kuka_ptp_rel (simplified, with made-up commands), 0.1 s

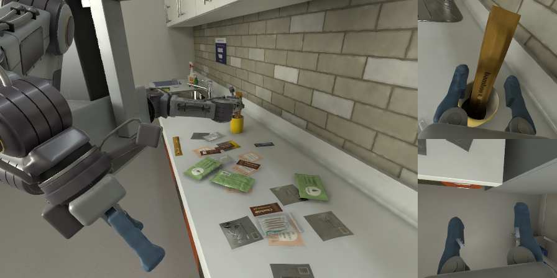R joints 170 -18 -55 124 -57 -32 117, 344 -318 313, 48 10 -87, 74 -58 34, 72. L joints 81 16 -81 81 -11 6 -84, 256 756 161, -6 94 -33, 100 7 0, 52. Torso joints 541. Base. Camera 488 -474 531, -29 86 -42, 95 30 -4

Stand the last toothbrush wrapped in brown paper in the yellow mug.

L: PTP_REL {A1 2.65, A2 -3.53, A3 -0.93, A4 6.21, A5 -3.07, A6 1.44, A7 -2.28}
